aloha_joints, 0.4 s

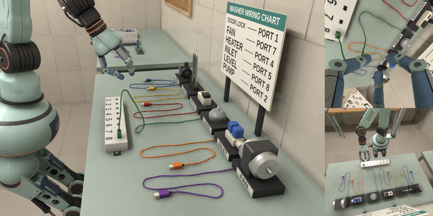R joints 46 -4 121 42 42 -73, 365 -247 250, 50 0 -86, 86 0 50, 31, tips 0 -24 147, 21 12 147, -21 11 146. Torso joints 259. Base. Camera 327 -1094 536, 16 88 -45, 98 -18 0
[0.811, -0.066, 2.111, 0.741, 0.734, -1.282, 0.22, 0.000, -0.024, 0.147, 0.021, 0.012, 0.147, -0.021, 0.011, 0.146, 0.259, 0.000, 0.000, 0.000]

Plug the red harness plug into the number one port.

[0.809, -0.068, 2.112, 0.740, 0.732, -1.280, 0.22, 0.000, -0.024, 0.147, 0.021, 0.012, 0.147, -0.020, 0.011, 0.146, 0.259, 0.002, 0.059, 0.001]
